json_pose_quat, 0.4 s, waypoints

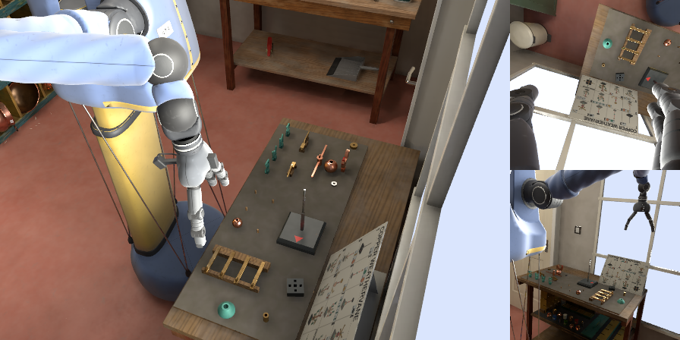R 545 -654 577, 15 -2 -99, -16 99 -4, 152, tips 0 -92 177, 15 90 178, -15 90 178. Base. Camera 887 -1278 1413, -24 65 -72, 95 32 -3
{"arm": {"position": [0.545, -0.654, 0.577], "rotation": [0.075, -0.082, 0.994, -0.015], "gripper": 0.152, "thumb": [0.000, -0.092, 0.177], "index": [0.015, 0.090, 0.178], "middle": [-0.015, 0.090, 0.178]}, "base": [0.000, 0.000, 0.000]}

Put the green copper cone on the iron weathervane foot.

{"arm": {"position": [0.503, -0.732, 0.451], "rotation": [0.061, -0.222, 0.973, -0.005]}}
